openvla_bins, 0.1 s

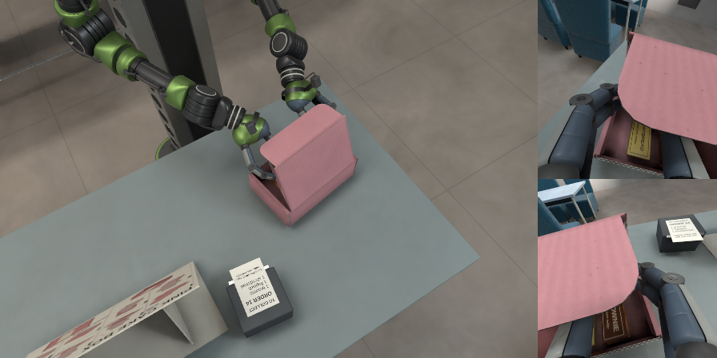R 12 -14 982, 49 87 3, -86 49 -14, 0, tips 0 -9 144, 12 7 145, -12 6 145. L 155 -127 1037, 67 73 10, -64 65 -41, 0, tips 0 8 144, 12 -7 145, -12 -6 145. Base. Camera 1004, -4 -48 -87

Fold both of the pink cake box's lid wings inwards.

126 128 132 124 131 127 0 128 127 128 128 128 128 128 128 128 127 129 132 124 133 127 0 128 129 129 128 128 128 128 127 129 128 128 128
